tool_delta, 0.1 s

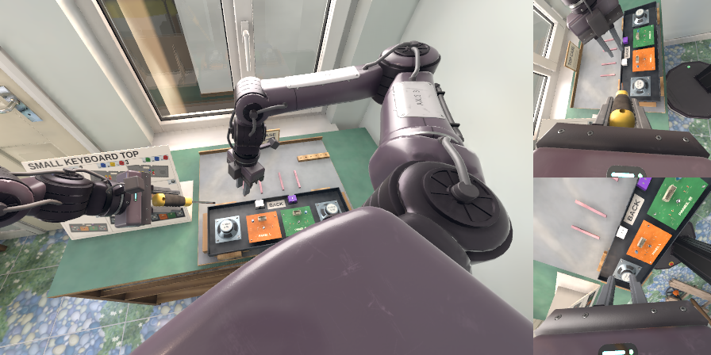R -71 524 326, -15 98 -12, 63 0 -77, 25. L -231 450 240, 47 79 38, 13 36 -92, 31. Base. Head -39 55. Camera 731, 0 82 57, 100 0 0

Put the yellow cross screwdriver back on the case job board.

R455491481500472500500 L503509499503507458469 B500500500 E500500
